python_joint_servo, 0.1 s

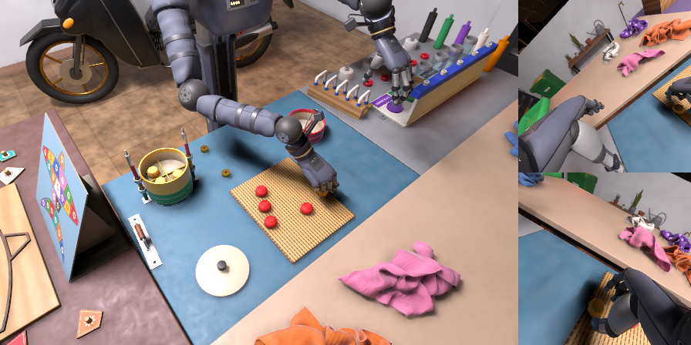R joints 42 13 -40 65 34 -55 24, 671 -72 59, -4 25 -97, 99 16 0, 33, tips 15 14 124, 15 80 126, 6 44 74, -10 40 66, -21 39 59. L joints 68 29 -56 95 41 -91 50, 630 127 293, 0 0 -100, -100 0 0, 96, tips 15 12 123, 21 -106 124, 4 -106 125, -13 -107 122, -28 -104 102. Torso joints 720. Base. Camera 1056 -576 818, -53 37 -76, 56 83 1
right.servo_j([0.734, 0.227, -0.690, 1.136, 0.587, -0.952, 0.414])
right.gripper.move(0.033)
right.move_thumb(0.015, 0.014, 0.124)
right.move_index(0.015, 0.080, 0.126)
right.move_middle(0.006, 0.044, 0.074)
right.move_ring(-0.010, 0.040, 0.066)
right.move_little(-0.021, 0.039, 0.059)
left.servo_j([1.194, 0.504, -0.979, 1.654, 0.724, -1.582, 0.870])
left.gripper.move(0.096)
left.move_thumb(0.015, 0.012, 0.123)
left.move_index(0.021, -0.106, 0.124)
left.move_middle(0.004, -0.106, 0.125)
left.move_ring(-0.013, -0.107, 0.122)
left.move_little(-0.028, -0.104, 0.102)
torso.move(0.720)
base.move(0.000, 0.000, 0.000)

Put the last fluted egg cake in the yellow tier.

right.servo_j([0.732, 0.223, -0.691, 1.123, 0.587, -0.940, 0.409])
right.gripper.move(0.029)
right.move_thumb(0.015, 0.018, 0.124)
right.move_index(0.015, 0.075, 0.126)
right.move_middle(0.006, 0.043, 0.074)
right.move_ring(-0.010, 0.040, 0.065)
